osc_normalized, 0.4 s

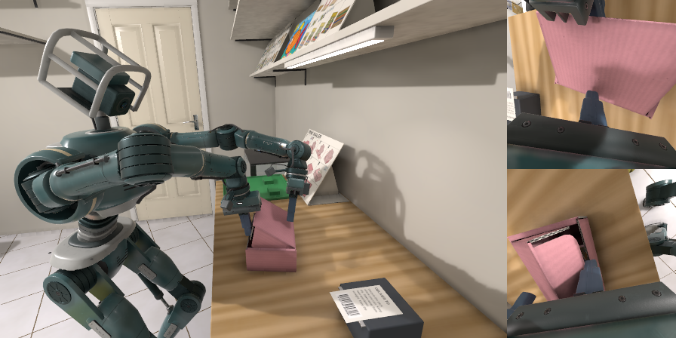R 462 -30 82, 16 2 -99, -99 -1 -16, 0. L 591 5 112, -13 -37 -92, -5 93 -36, 0. Base. Camera 591 -708 500, -14 94 -30, 99 14 -5

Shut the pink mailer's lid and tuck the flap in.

[-0.007, 0.002, -0.002, 0.004, -0.115, -0.002, 1.00, -0.148, -0.020, -0.026, -0.069, 0.080, -0.012, 1.00, 0.000, 0.000, 0.000]
